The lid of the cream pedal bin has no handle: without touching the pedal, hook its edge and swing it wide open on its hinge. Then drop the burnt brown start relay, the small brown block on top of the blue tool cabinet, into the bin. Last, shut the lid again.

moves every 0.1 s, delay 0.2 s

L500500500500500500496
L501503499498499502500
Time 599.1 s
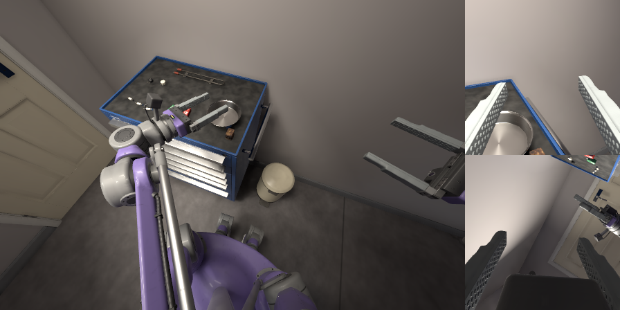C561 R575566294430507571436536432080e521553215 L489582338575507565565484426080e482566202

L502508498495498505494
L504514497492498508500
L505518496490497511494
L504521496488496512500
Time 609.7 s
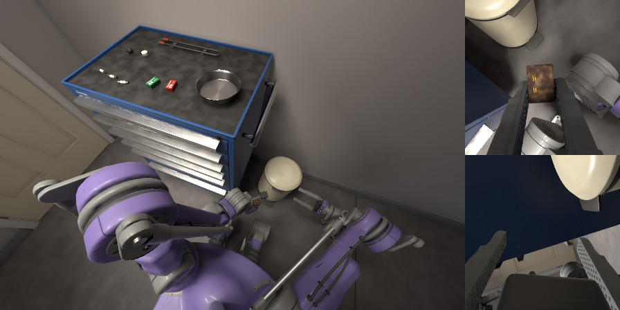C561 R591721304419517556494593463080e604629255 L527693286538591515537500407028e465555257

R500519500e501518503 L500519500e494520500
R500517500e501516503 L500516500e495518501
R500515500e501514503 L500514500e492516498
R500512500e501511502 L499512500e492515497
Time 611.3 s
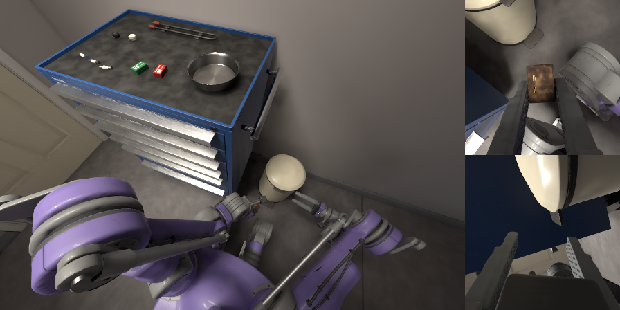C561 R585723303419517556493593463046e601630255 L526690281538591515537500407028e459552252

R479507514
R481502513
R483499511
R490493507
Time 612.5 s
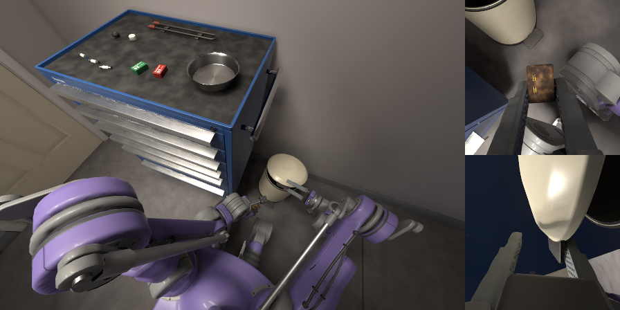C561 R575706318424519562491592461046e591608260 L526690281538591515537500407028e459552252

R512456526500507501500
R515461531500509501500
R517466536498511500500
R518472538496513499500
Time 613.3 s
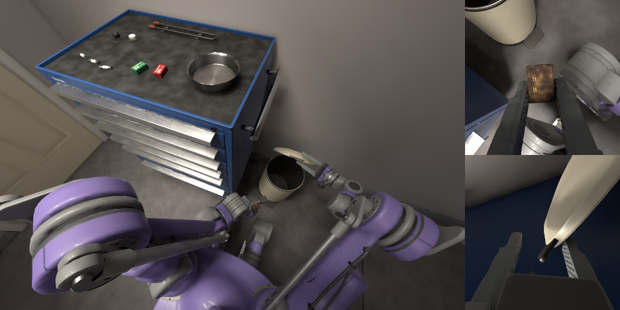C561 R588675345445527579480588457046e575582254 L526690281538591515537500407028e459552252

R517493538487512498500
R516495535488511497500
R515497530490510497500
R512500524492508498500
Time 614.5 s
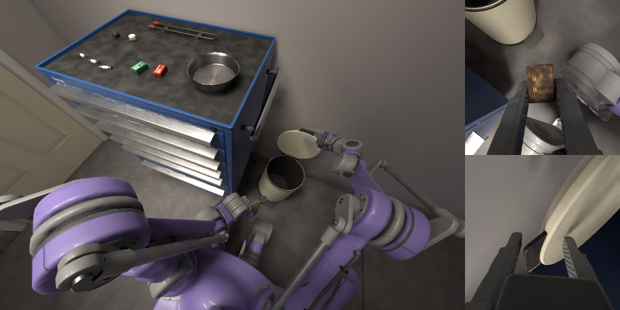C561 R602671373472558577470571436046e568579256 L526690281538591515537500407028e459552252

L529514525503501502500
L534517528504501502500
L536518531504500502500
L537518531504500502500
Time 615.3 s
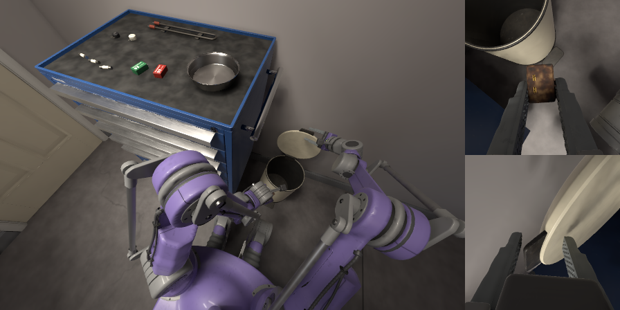C561 R602671373472557577470571436046e568579256 L549702301534591523535510407028e485564269

L537518531504501502500
L537518531504501502500
L535521530504501501500
L533525529504500501500
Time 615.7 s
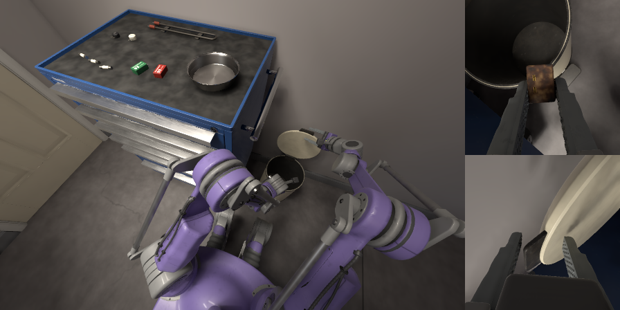C561 R602671373472557577470571436046e568579256 L565710315531591528534517408028e497575275

L529531528503500501500
L526536525502500501500
L521540521
L516542517
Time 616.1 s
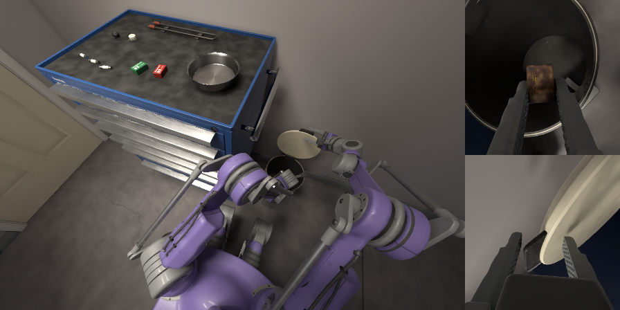C561 R602671373472557577470571436046e568579256 L581723329529590533533523408028e510595282

L511535513
L508524509500500500532
L504512505
hold
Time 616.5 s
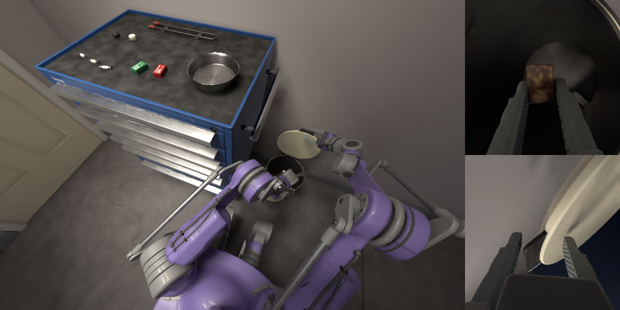C561 R602671373472557577470571436046e568579256 L588740336528590533533523409028e516610286

hold
hold
hold
hold
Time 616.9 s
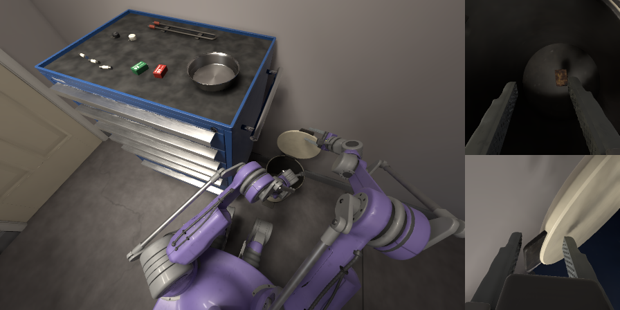C561 R602671373472557577470571436046e568579256 L589741337528590533533523409060e516611286

hold
L497488496
L492476491
L488465486
L485459483
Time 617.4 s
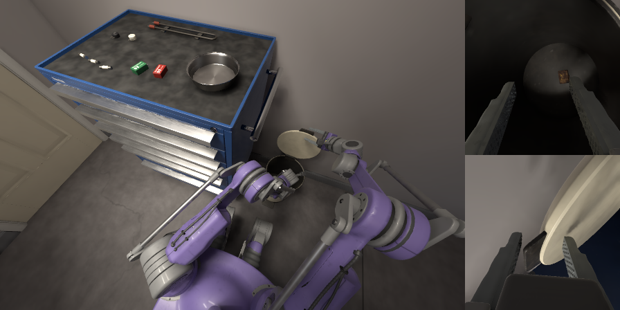C561 R602671373472557577470571436046e568579256 L587736335528590533533523409060e514606285

L479459479
R499500498501500501500 L474463476499501499504
R494499488504497502500 L470470473
R489499476508493502500 L467476470499501499507
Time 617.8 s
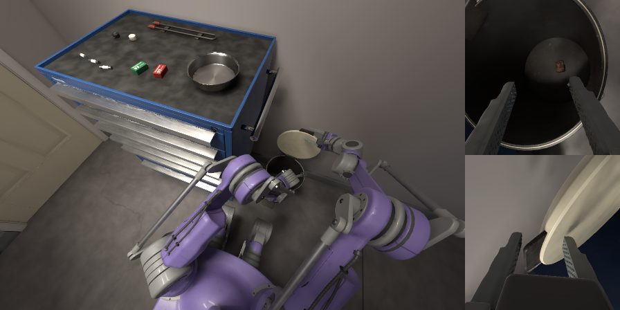C561 R602671373472557577470571437046e569579256 L578719326529590533533523408060e506587280

R486500467512491503500 L464479469498501500500
R483502463514489503500 L463481470498501500503
R482506461514488503500 L463482470498501499500
R481509461513488503500 L463482469498501499503
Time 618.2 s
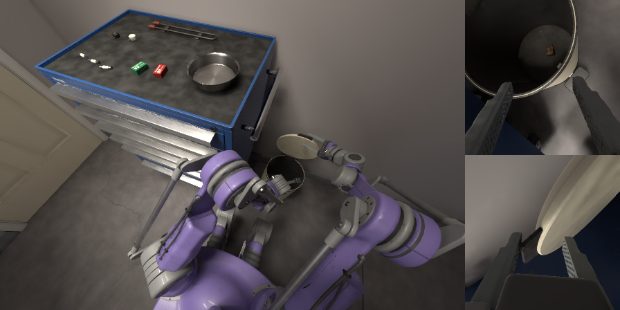C561 R596671360460542581474580446046e571578253 L563709313531590530532521407070e496574274

R482512462513487502500 L463482469498500500500
R482516462512486501500 L463481469497501500503
R481521460509485502500 L463481469
R481526459506484503500 L463482469498501499503
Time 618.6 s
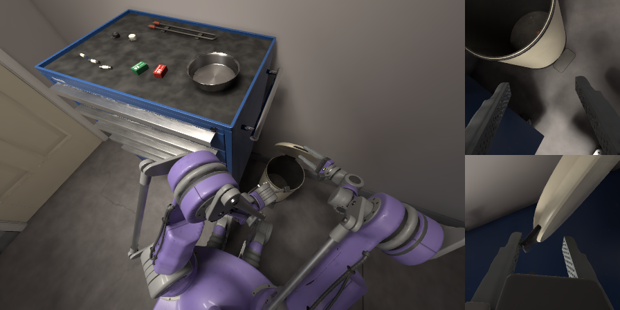C561 R587676344444525579481589458046e577584255 L546701299532591527531517406076e484563267

R482532461503486502500 L464482469498501499500
R483538465501490500500 L466483471498501500500
R485544470501492499500 L472486477498500500500
R488547475501492499500 L481490484
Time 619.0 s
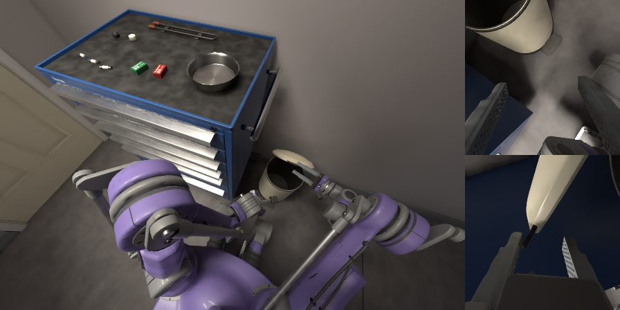C561 R579689327429518568486591461046e586596258 L531693286533591524529514405079e468555257

R491549480500493499500 L491495492
R492548483500494499500 L497499497500501500500
R493541485500494499500
R493533486501495499500
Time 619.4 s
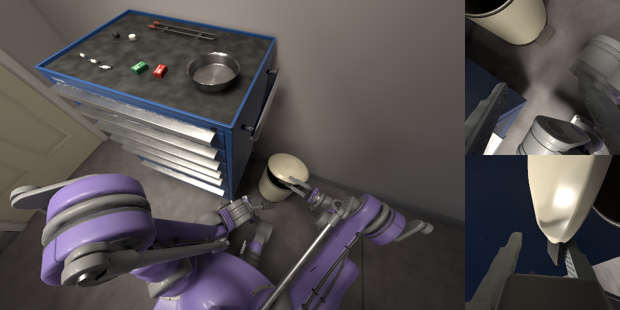C561 R575709317423518562491592462046e593614261 L525690282534591523529513405079e461553253

R494525488
R496518491500498500500
R498513495500498500500
R499510497
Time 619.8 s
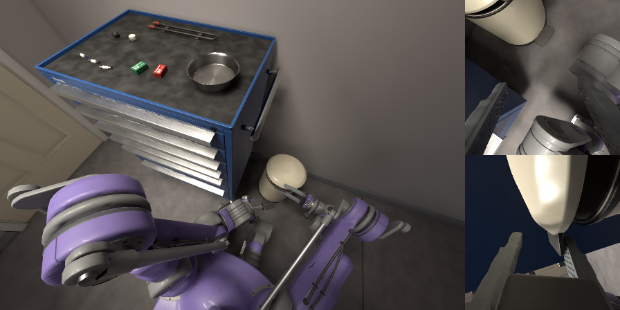C561 R572721312420518558493593463046e595626261 L525691282534591523529513405079e461553253

R499507499500499500500
R500505500
R500504500
R500503500
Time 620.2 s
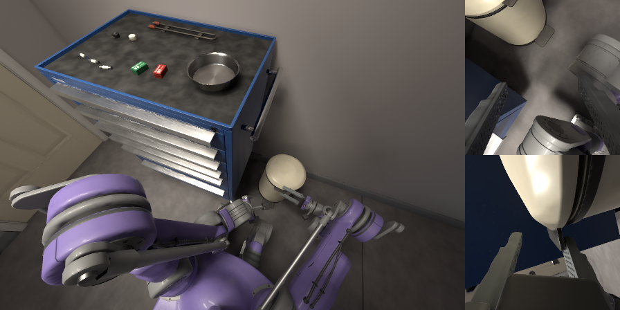C561 R572725311420517557494593463046e595629262 L525691282534591523529513405079e461553253

R500503500
R500503500
R500503500501499500500
R501504499
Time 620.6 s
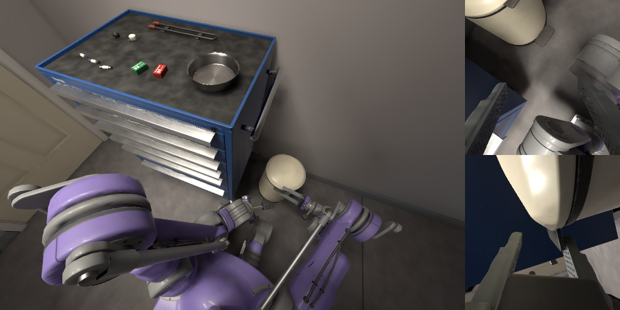C561 R572726311420517557494593463046e596631262 L525691282534591523529513405079e461553253

R504505495500500500500
R508505488499500500503
R516499478498500499500
R521490470497500498516
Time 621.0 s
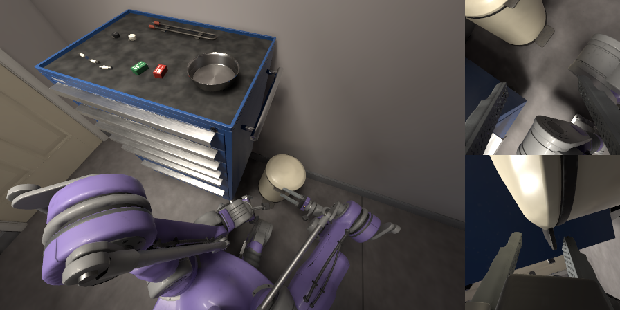C561 R574728309419517556494593463046e597633260 L525691282534591523529513405079e461553253

R521475469494500495500
R519463473490500493514
R517458475488500492500
R516459476489500492506
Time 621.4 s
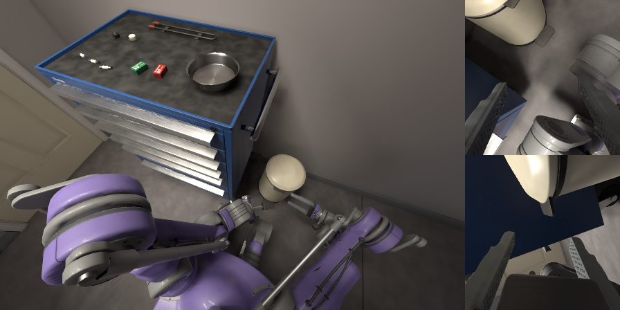C561 R583718296421528554500589454074e601617253 L525691282534591523529513405079e461553253

R513467481491500494500
R510477486493500496500
R505488493
R502496498499500499500
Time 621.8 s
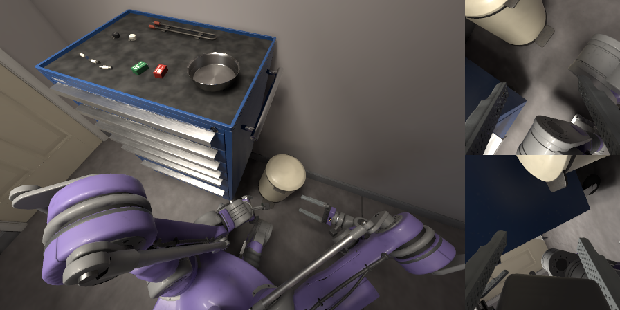C561 R588704288424543549508581442080e596595246 L525691282534591523529513405079e461553253

hold
hold
hold
hold
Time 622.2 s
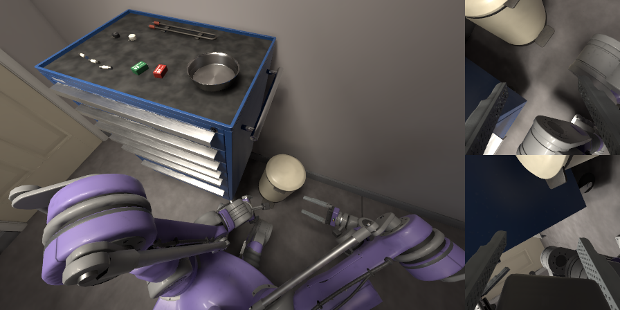C561 R589703287425544549509581441080e595594246 L525691282534591523529513405079e461553253

hold
hold
hold
hold
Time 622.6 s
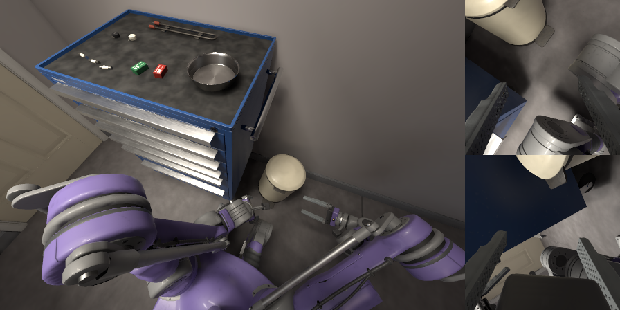C561 R589703287425544549509581441080e595594246 L525691282534591523529513405079e461553253

hold
hold
hold
hold
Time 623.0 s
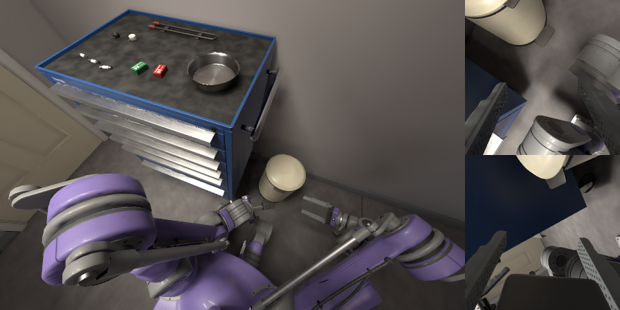C561 R589703287425544549509581441080e595594246 L525691282534591523529513405079e461553253

done
